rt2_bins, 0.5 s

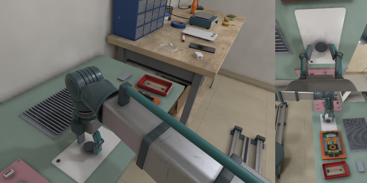R 682 -141 23, 0 0 -100, -100 -1 0, 55. Camera 403 129 509, 37 -72 -58, -85 -51 10

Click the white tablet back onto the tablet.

0 128 128 125 128 128 126 186
